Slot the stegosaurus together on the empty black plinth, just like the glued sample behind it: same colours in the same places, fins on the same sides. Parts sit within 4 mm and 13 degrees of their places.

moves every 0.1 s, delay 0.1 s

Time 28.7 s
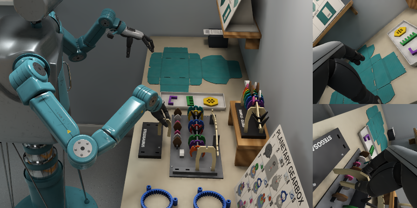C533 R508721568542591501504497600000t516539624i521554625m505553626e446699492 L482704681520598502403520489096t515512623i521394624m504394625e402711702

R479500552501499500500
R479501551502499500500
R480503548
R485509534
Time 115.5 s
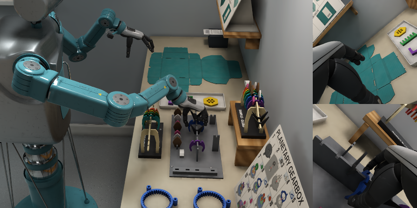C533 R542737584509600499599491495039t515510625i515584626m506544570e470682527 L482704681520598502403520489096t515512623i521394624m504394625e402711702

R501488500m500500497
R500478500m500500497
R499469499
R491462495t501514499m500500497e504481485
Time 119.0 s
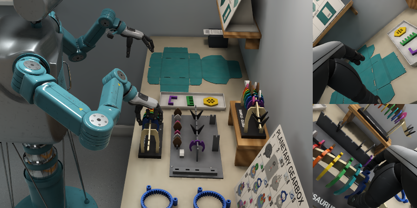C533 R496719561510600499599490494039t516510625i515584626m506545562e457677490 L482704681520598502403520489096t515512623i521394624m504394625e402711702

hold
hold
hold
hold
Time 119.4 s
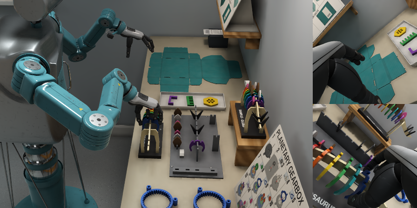C533 R496719561510600499599490494039t516510625i515584626m506545562e457677490 L482704681520598502403520489096t515512623i521394624m504394625e402711702

hold
hold
hold
hold
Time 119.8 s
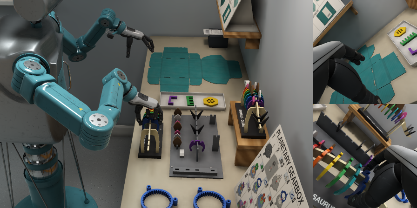C533 R496719561510600499599490494039t516510625i515584626m506545562e457677490 L482704681520598502403520489096t515512623i521394624m504394625e402711702

hold
hold
hold
hold
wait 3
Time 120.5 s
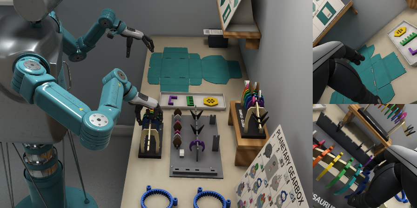C533 R496719561510600499599490494039t516510625i515584626m506545562e457677490 L482704681520598502403520489096t515512623i521394624m504394625e402711702

hold
hold
hold
hold
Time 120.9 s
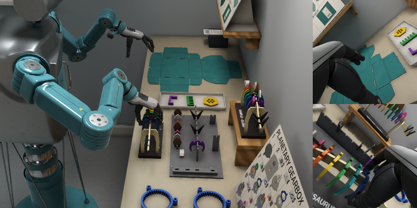C533 R496719561510600499599490494039t516510625i515584626m506545562e457677490 L482704681520598502403520489096t515512623i521394624m504394625e402711702

hold
hold
hold
hold
hold
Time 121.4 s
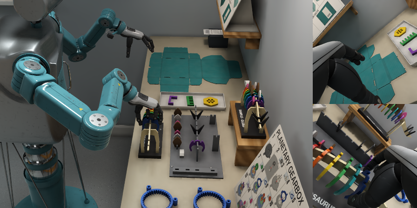C533 R496719561510600499599490494039t516510625i515584626m506545562e457677490 L482704681520598502403520489096t515512623i521394624m504394625e402711702

hold
hold
hold
hold
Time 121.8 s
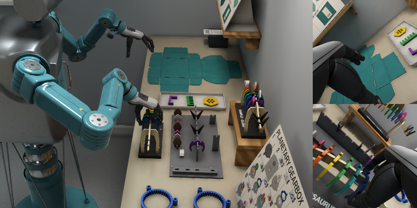C533 R496719561510600499599490494039t516510625i515584626m506545562e457677490 L482704681520598502403520489096t515512623i521394624m504394625e402711702

hold
hold
Rt500513499
hold
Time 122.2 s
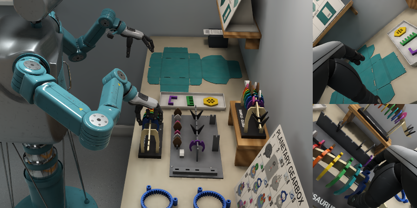C533 R496719561510600499599490494039t516510625i515584626m506545562e457677490 L482704681520598502403520489096t515512623i521394624m504394625e402711702

hold
hold
hold
hold
hold
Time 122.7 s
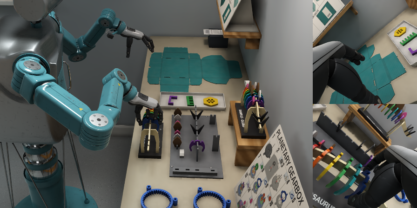C533 R496719561510600499599490494039t515510625i515584626m506545562e457677490 L482704681520598502403520489096t515512623i521394624m504394625e402711702

hold
hold
hold
hold
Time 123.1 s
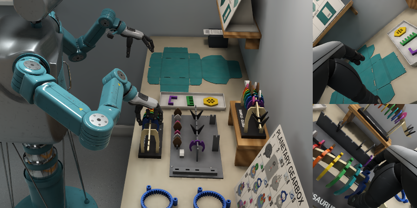C533 R496719561510600499599490494039t515510625i515584626m506545562e457677490 L482704681520598502403520489096t515512623i521394624m504394625e402711702

hold
hold
hold
hold
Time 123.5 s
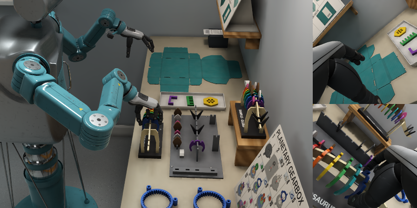C533 R496719561510600499599490494039t515510625i515584626m506545562e457677490 L482704681520598502403520489096t515512623i521394624m504394625e402711702

hold
hold
hold
hold
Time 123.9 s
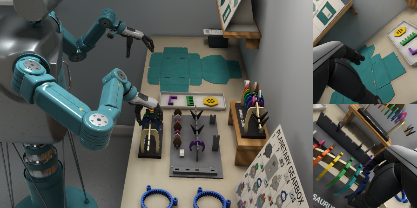C533 R496719561510600499599490494039t515510625i515584626m506545562e457677490 L482704681520598502403520489096t515512623i521394624m504394625e402711702

hold
hold
hold
hold
hold
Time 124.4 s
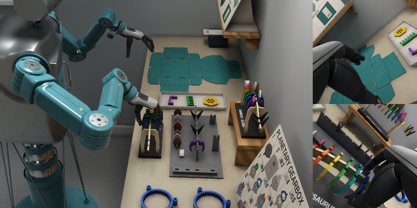C533 R496719561510600499599490494039t515510625i515584626m506545562e457677490 L482704681520598502403520489096t515512623i521394624m504394625e402711702

hold
hold
hold
Rt500511499i501490499
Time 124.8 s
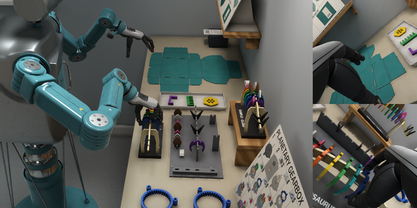C533 R496719561510600499599490494039t515510625i515584626m506545562e457677490 L482704681520598502403520489096t515512623i521394624m504394625e402711702

Rt500504500i500496500
Rt500499500i500501500
Rt500499500i500501500
Rt500498500i500502500
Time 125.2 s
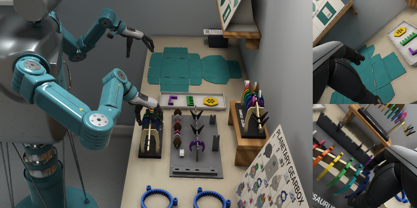C533 R496719561510600499599490494042t515508625i515586625m506545562e457677490 L482704681520598502403520489096t515512623i521394624m504394625e402711702

Rt500498500i500502500
Rt500495500i500505500m500500501
Rt500494500m500499506
Rm500500507
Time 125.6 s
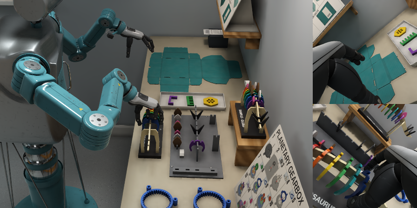C533 R496719561510600499599490494049t515503625i515591625m506544566e457677490 L482704681520598502403520489096t515512623i521394624m504394625e402711702

Rm500500506
Ri500501500m500500506
R500492500m500499505
R501482500e504489500
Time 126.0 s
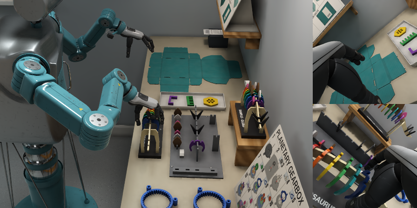C533 R496718561510600499599490494050t515502625i515591625m506544573e457676490 L482704681520598502403520489096t515512623i521394624m504394625e402711702

R507470499e506482500
R515464497t500501500i500499500m500500501e505481499
R529479493t500502500i500497500e502487498
R542502491t500501500i500499500e499497498
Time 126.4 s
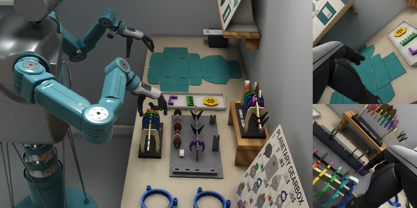C533 R505707559510600498599490494048t515503625i515590625m506543574e459670490 L482704681520598502403520489096t515512623i521394624m504394625e402711702

R549518489501500501500t500503500i500497500e499504500
R549523489t500501500i500501500
R548525490i500501500
R548525490500499499500t500499500
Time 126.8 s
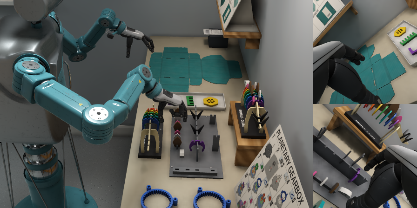C533 R523715555508600499599492494047t515504625i515590625m506543574e460672491 L482704681520598502403520489096t515512623i521394624m504394625e402711702

R547526490
R543527491
R530525494
R514523497e502506507
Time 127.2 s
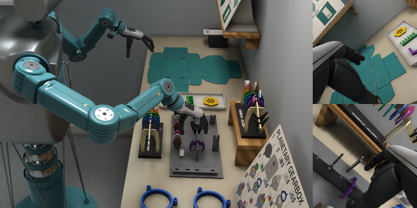C533 R540725551508600499600492495048t515503625i515590625m506543574e462676497 L482704681520598502403520489096t515512623i521394624m504394625e402711702

R504515499
R501506499501500500500
R500501500
R500500500500500500500
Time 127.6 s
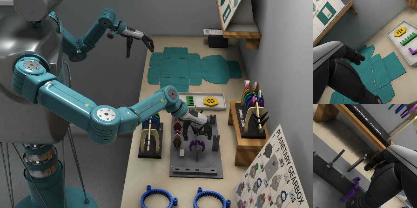C533 R541729550508600500600492495048t515503625i515590625m506543574e462677497 L482704681520598502403520489096t515512623i521394624m504394625e402711702

hold
R500504501
R500511500
R499518500
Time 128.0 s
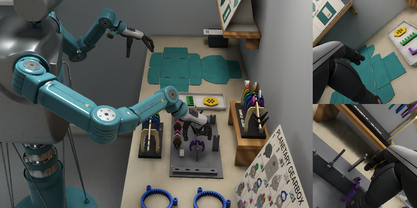C533 R541732550508600500600492495048t515503625i515590625m506543574e462678498 L482704681520598502403520489096t515512623i521394624m504394625e402711702

R499520500
R500516500
R500509500
hold
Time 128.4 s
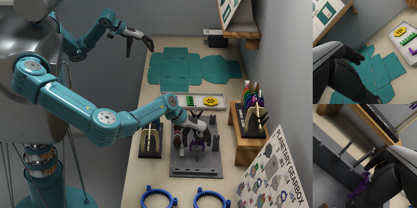C533 R540737550509600500600491495048t515503625i515590625m506543574e462681499 L482704681520598502403520489096t515512623i521394624m504394625e402711702

hold
Rt500504500i500495500
Rt500509500i500490500
Rt500511500i500488500
Rt500509500i500495500
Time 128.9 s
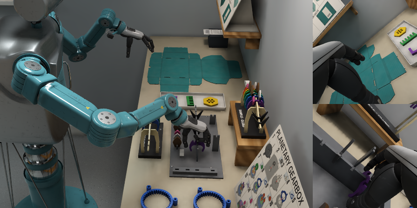C533 R540737550509600500600491495039t515509625i515583625m506543574e462681499 L482704681520598502403520489096t515512623i521394624m504394625e402711702

Rt500498500i500499500
Rt500502500i500495500m500500499
Rt500508499i501489499m500500497
Rt500513499i501486499
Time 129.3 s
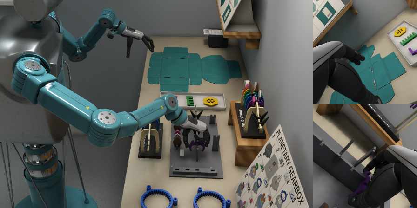C533 R541737550509600500600491495036t515511625i515581626m506544573e462681499 L482704681520598502403520489096t515512623i521394624m504394625e402711702

R500497500m500500497
R500492500t501514498i501485498m500500497
R500483500m500500497
R499472500m500500497
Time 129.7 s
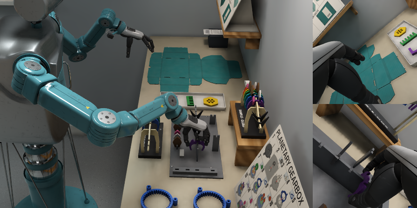C533 R541734550509600500599491495035t515512624i515579626m506544569e462679498 L482704681520598502403520489096t515512623i521394624m504394625e402711702

R492465501t501514499m500500497
R477462502e497482485
R463463503m500500497
R454467504
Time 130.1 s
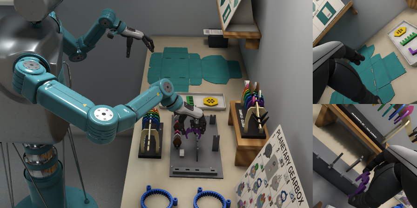C533 R530717552509600500599491495035t515511624i515579625m506544565e460673492 L482704681520598502403520489096t515512623i521394624m504394625e402711702

R451470505
R450471505i501487498m500501498
R450472504e494487489
R449474505e496488491
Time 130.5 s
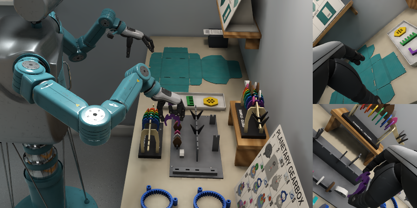C533 R509705554509600500599491495035t515511624i515579625m506545563e457669486 L482704681520598502403520489096t515512623i521394624m504394625e402711702

R454488504e497494495
R465515503
R479534502
R490534502
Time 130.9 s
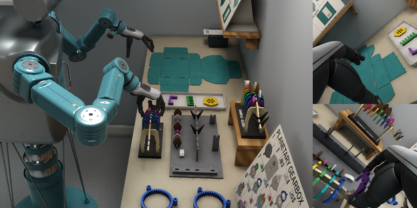C533 R496709555509600500599491495035t515511624i515579625m506545563e455671484 L482704681520598502403520489096t515512623i521394624m504394625e402711702

R497523501
R500511501
R500503500
hold
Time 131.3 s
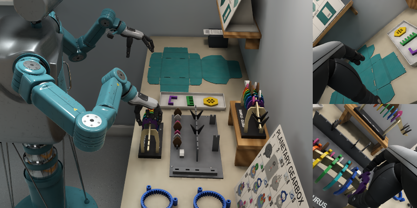C533 R496716556509600500600491495035t515511624i515579625m506545563e454674484 L482704681520598502403520489096t515512623i521394624m504394625e402711702

hold
R501502500500499499500
R502503500500499498500
R501505500
R501506500
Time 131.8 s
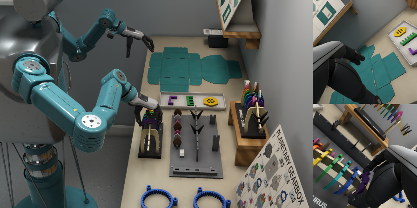C533 R496717555510599500599490496035t515511624i515579625m506545563e453674484 L482704681520598502403520489096t515512623i521394624m504394625e402711702

R500506500
R500506500
R500506500
R500506500
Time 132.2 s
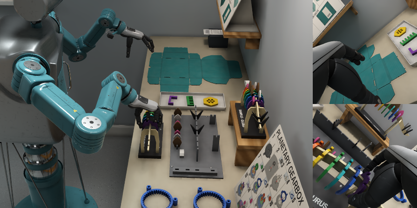C533 R496719556510599500599490496035t515511624i515579625m506545563e453676484 L482704681520598502403520489096t515512623i521394624m504394625e402711702

R500504500
hold
Rt500514499
hold
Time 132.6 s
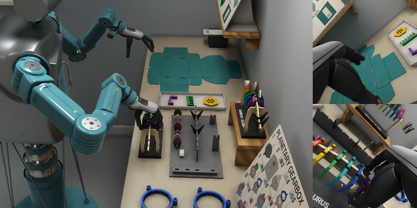C533 R496720556510599500599490496036t515511625i515580625m506545563e453676484 L482704681520598502403520489096t515512623i521394624m504394625e402711702

hold
Rt500507500i501493500
Rt501500500i500500501
Rt500499500i500501500
Rt500499500i500501500
Rt500498500i500502499
Rt500497500i500502500
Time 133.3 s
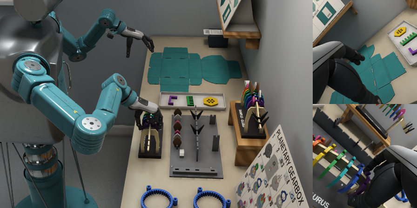C533 R496720555510599500599490496040t515509625i515582625m506545563e453676484 L482704681520598502403520489096t515512623i521394624m504394625e402711702

Rt500494500i500508500m500499504
Rt500496500i500506500m500499507
Rt500498500m500498507
Rm500500506
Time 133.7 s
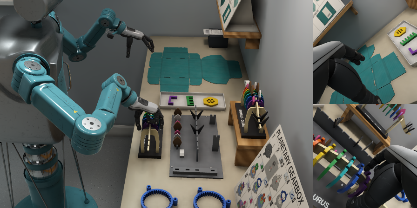C533 R496720555510599500599490496046t515504625i515588625m506543570e453676484 L482704681520598502403520489096t515512623i521394624m504394625e402711702

R500494500m500500504
R500485500m500501503
R504473499t500505500i501494500e504485498
R510462498t500510500i501488500e506478499
